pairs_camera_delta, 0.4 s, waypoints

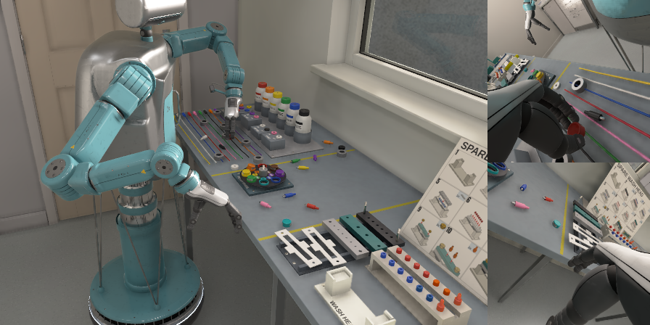R -77 163 1158, -1 89 45, 100 1 1, 96, tips 15 -12 123, 23 106 124, 6 106 125. L -52 -108 1715, -2 89 45, -4 -45 89, 18, tips 15 -28 124, 23 -61 125, 6 -62 125. Base. Camera 725, 1 -89 -45

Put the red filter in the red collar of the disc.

R: position x=+0 y=+0 z=+0 rotation rx=+0.1 ry=+0.0 rz=-0.1 | L: position x=+76 y=+52 z=-121 rotation rx=-0.3 ry=+0.0 rz=-0.4 grip=-15 thumb thumb_x=+0 thumb_y=-11 thumb_z=-3 index index_x=-1 index_y=+5 index_z=-1 middle middle_x=+0 middle_y=+7 middle_z=-3
